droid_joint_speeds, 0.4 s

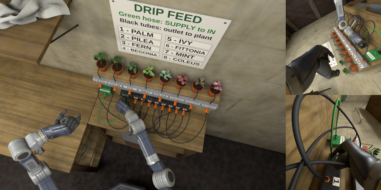R joints -12 69 -41 44 47 -36 -70, 728 162 847, 82 7 -57, 0 99 13, 1, tips 15 34 124, 17 56 125, 7 44 63, -10 43 55, -22 42 51. L joints 59 76 -17 95 93 -86 -92, 512 324 1122, 97 0 -26, -1 100 -1, 32, tips 15 -14 124, 15 -79 125, 6 -44 74, -10 -40 66, -22 -39 60. Torso joints 377. Base. Camera 345 -47 1985, 36 9 -93, 25 -97 1

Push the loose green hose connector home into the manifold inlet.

[-0.01, 0.03, 0.02, -0.10, 0.09, 0.03, -0.11, 1.00, 0.007, 0.043, -0.029, 0.010, -0.041, -0.032, 0.000, 0.000, 0.000, 0.001, -0.001, 0.003, 0.000, 0.000, 0.000, 0.00, 0.00, -0.01, -0.01, 0.00, 0.00, 0.00, 0.67, 0.000, 0.000, 0.000, 0.000, 0.000, 0.000, 0.000, 0.000, 0.000, 0.000, 0.000, 0.000, 0.000, 0.000, 0.000, 0.000, 0.000, 0.000, 0.000]
